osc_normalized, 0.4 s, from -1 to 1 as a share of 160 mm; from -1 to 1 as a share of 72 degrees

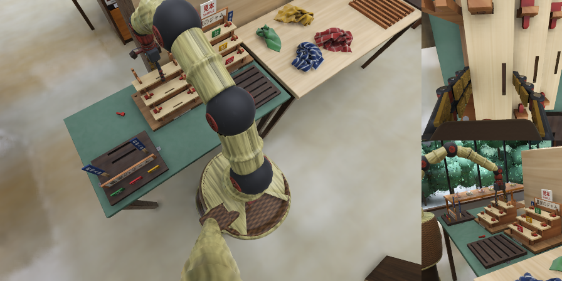R 751 1 146, 0 0 -100, -100 0 0, 72. Base. Camera 26 160 911, 29 -21 -93, -57 -82 0

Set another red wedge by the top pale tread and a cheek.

[0.000, 0.000, 0.000, 0.000, 0.000, 0.000, -0.31, 0.000, 0.000, 0.000]
